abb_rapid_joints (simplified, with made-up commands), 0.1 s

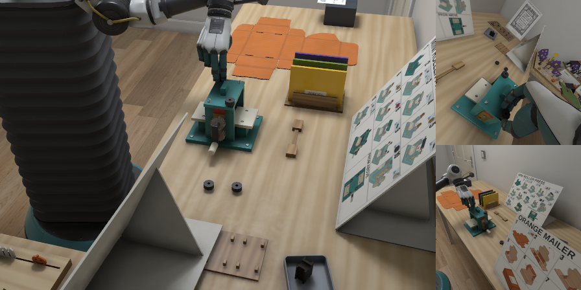R joints 35 -6 71 -44 -110 91, 509 -291 137, -1 0 -100, -19 -98 0, 18, tips 11 28 124, 25 60 125, 8 62 126, -10 41 57, -22 41 52. Torso joints 428. Base. Camera 523 -1340 720, -2 79 -61, 100 1 -1
MoveAbsJ [34.7,-5.8,70.6,-43.7,-110.0,90.8], v10, fine, tool0;
g_MoveTo 17.8;
Set_thumb [10.6,28.5,124.4];
Set_index [24.6,60.4,125.3];
Set_middle [8.0,62.2,126.4];
Set_ring [-9.7,41.1,56.6];
Set_little [-21.9,40.7,51.9];
Set_torso [427.5];
Set_base [0.0,0.0,0.0];

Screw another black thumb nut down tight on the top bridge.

MoveAbsJ [27.7,-5.9,83.2,-42.0,-99.8,67.4], v600, fine, tool0;
g_MoveTo 26.6;
Set_thumb [10.8,23.0,124.3];
Set_index [24.6,66.9,125.3];
Set_middle [8.8,69.1,125.8];
Set_ring [-9.4,40.2,57.6];
Set_little [-21.4,39.8,53.3];
Set_base [0.2,-0.2,0.0];
